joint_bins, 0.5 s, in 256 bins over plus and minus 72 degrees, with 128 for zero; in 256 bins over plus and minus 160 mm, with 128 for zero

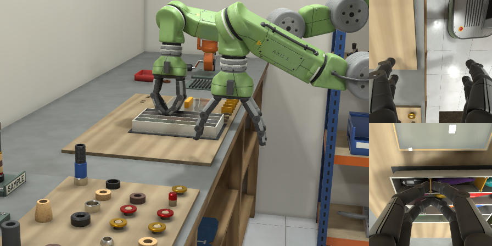R joints -9 25 39 36 148 120 -25, 628 -68 848, 2 16 -99, -100 9 -1, 0, tips 19 -6 147, 18 7 147, -18 6 147, -18 -6 147. L joints 3 -22 65 74 111 158 102, 448 216 870, 0 0 -100, -99 10 0, 126, tips 18 74 147, 18 -74 147, -18 -74 146, -18 74 147. Torso joints 686. Base. Camera 428 1561 1262, 9 -96 -26, -99 -10 3

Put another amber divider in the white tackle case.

128 128 128 128 128 128 128 1 128 124 130 128 133 130 128 133 130 128 123 130 128 128 128 128 128 128 128 255 128 128 128 128 128 128 128 128 128 128 128 128 128 128 128 128
